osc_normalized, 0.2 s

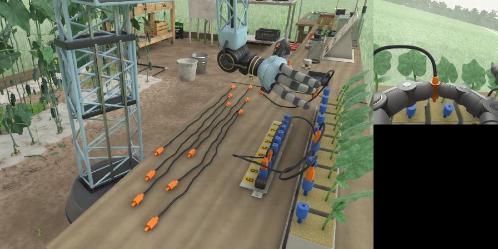R 843 197 200, 96 19 -19, 22 -96 18, 5, tips 0 -16 158, 30 95 176, 0 12 161, -30 95 175. Base. Camera 1194 -622 495, -66 60 -45, 67 74 1

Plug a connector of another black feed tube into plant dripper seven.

[0.082, 0.140, -0.051, 0.179, -0.109, -0.186, 1.00, 0.000, 0.000, 0.000, 0.000, 0.000, 0.000, 0.000, 0.000, 0.000, 0.000, 0.000, 0.000, 0.000, 0.000, 0.000]
